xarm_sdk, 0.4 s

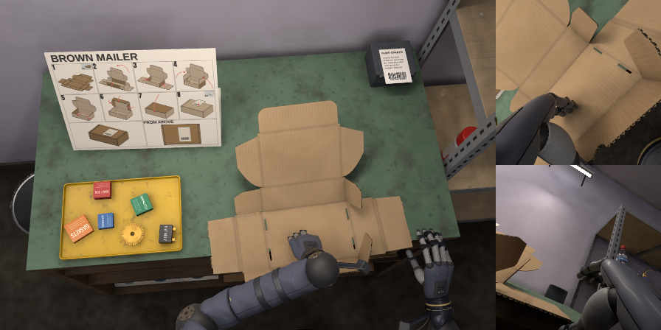R 431 -256 35, 93 16 -33, 34 -9 93, 81, tips 15 -1 124, 21 94 125, 4 95 125, -12 95 122, -28 95 107. L 408 29 31, -25 11 -96, -96 6 26, 96, tips 15 14 122, 21 -106 124, 4 -106 125, -13 -107 122, -28 -104 102. Base. Camera 213 201 1266, 36 -3 -93, -8 -100 0
right.set_servo_cartesian([430.6, -256.0, 35.1, 109.3, -7.9, 97.0])
right.set_gripper_position(715)
right.move_thumb(15.1, -0.9, 124.2)
right.move_index(21.1, 94.5, 125.3)
right.move_middle(4.4, 95.3, 124.8)
right.move_ring(-12.4, 95.4, 121.6)
right.move_little(-27.8, 95.4, 106.9)
left.set_servo_cartesian([408.3, 29.5, 30.8, 165.0, 5.1, -94.8])
left.set_gripper_position(850)
left.move_thumb(15.3, 13.6, 122.5)
left.move_index(20.8, -105.7, 124.1)
left.move_middle(3.5, -105.6, 124.5)
left.move_ring(-12.6, -106.7, 121.8)
left.move_little(-27.6, -103.9, 102.3)
base.move(0.0, 0.0, 0.0)

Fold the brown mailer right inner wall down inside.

right.set_servo_cartesian([456.3, -254.5, 58.7, 116.0, -14.7, 95.7])
right.set_gripper_position(714)
right.move_index(21.2, 94.4, 125.3)
right.move_middle(4.4, 95.2, 124.8)
right.move_ring(-12.5, 95.8, 121.6)
right.move_little(-28.1, 96.5, 106.7)
left.set_servo_cartesian([407.1, 30.3, 22.9, 163.1, 5.1, -95.1])
left.set_gripper_position(796)
left.move_thumb(16.3, 8.6, 124.5)
left.move_index(20.8, -106.0, 124.6)
left.move_middle(5.3, -108.4, 126.5)
left.move_ring(-12.5, -106.7, 121.8)
left.move_little(-27.5, -103.9, 102.3)
base.move(0.1, 0.0, 0.0)
